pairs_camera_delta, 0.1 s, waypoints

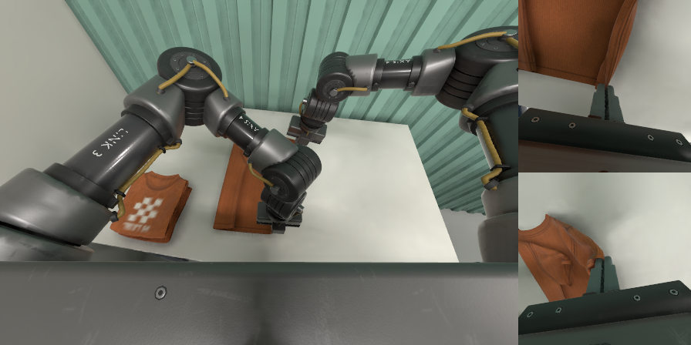R 140 -100 678, -9 35 93, 96 28 -2, 2. L 51 160 568, 0 53 85, 100 7 -4, 3. Base. Head 0 58. Camera 621, 0 -53 -85

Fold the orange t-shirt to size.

R: position x=-3 y=-7 z=-1 rotation rx=+0.0 ry=+0.2 rz=-0.8 grip=+2 | L: position x=+0 y=+0 z=+0 rotation rx=-0.5 ry=+0.2 rz=-0.2 grip=+2 | base forward=+0 left=+0 turn_left=+0.0 | head pan=+0.2 tilt=+0.0
